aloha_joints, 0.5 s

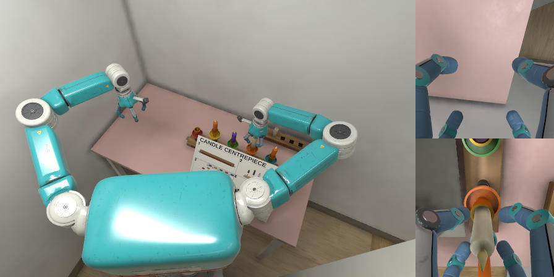R joints 84 86 -91 117 97 -72 122, 391 -369 228, -1 0 -100, 26 -97 0, 44, tips 0 -29 123, 28 0 123, 0 28 123, -29 0 123. L joints 101 49 -86 86 -72 86 -101, 503 170 334, 1 0 -100, -92 -39 -1, 78, tips 0 45 123, 45 0 123, 0 -45 123, -45 0 123. Torso joints 547. Base. Camera -198 -112 1177, 54 -4 -84, -7 -100 0
[1.757, 0.857, -1.494, 1.505, -1.265, 1.494, -1.765, 0.62, 0.000, 0.045, 0.123, 0.045, 0.000, 0.123, 0.000, -0.045, 0.123, -0.045, 0.000, 0.123, 1.461, 1.494, -1.588, 2.045, 1.684, -1.260, 2.127, 0.35, 0.000, -0.029, 0.123, 0.028, 0.000, 0.123, 0.000, 0.028, 0.123, -0.029, 0.000, 0.123, 0.547, 0.000, 0.000, 0.000]

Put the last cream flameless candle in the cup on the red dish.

[1.757, 0.858, -1.494, 1.507, -1.265, 1.494, -1.764, 0.62, 0.000, 0.046, 0.123, 0.045, 0.000, 0.123, 0.000, -0.046, 0.123, -0.045, 0.000, 0.123, 1.484, 1.510, -1.571, 2.050, 1.711, -1.292, 2.119, 0.39, 0.000, -0.031, 0.123, 0.032, 0.000, 0.123, 0.000, 0.032, 0.124, -0.032, 0.000, 0.123, 0.547, 0.000, 0.000, 0.001]
